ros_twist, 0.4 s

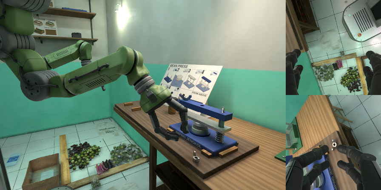R 339 -598 100, 25 -59 -77, -65 49 -58, 16, tips 19 -16 146, 18 16 147, -18 16 147, -18 -15 146. L 383 59 114, 3 -16 -99, -85 52 -11, 126, tips 18 74 147, 18 -74 147, -18 -74 147, -18 74 147. Base. Camera -7 -824 304, 66 71 -23, 73 -68 0

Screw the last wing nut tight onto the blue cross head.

right_twist: {linear: {x: 0.006, y: -0.017, z: -0.011}, angular: {x: 0.21, y: 0.09, z: 0.00}}
right_gripper: {position: 0.016}
right_thumb: {thumb_x: 0.000, thumb_y: 0.000, thumb_z: 0.000}
right_index: {index_x: 0.000, index_y: 0.000, index_z: 0.000}
right_middle: {middle_x: 0.000, middle_y: 0.000, middle_z: 0.000}
right_ring: {ring_x: 0.000, ring_y: 0.000, ring_z: 0.000}
left_twist: {linear: {x: 0.000, y: 0.000, z: 0.000}, angular: {x: 0.00, y: 0.00, z: 0.00}}
left_gripper: {position: 0.126}
left_thumb: {thumb_x: 0.000, thumb_y: 0.000, thumb_z: 0.000}
left_index: {index_x: 0.000, index_y: 0.000, index_z: 0.000}
left_middle: {middle_x: 0.000, middle_y: 0.000, middle_z: 0.000}
left_ring: {ring_x: 0.000, ring_y: 0.000, ring_z: 0.000}
cmd_vel: {linear: {x: 0.000, y: 0.000}, angular: {z: 0.000}}
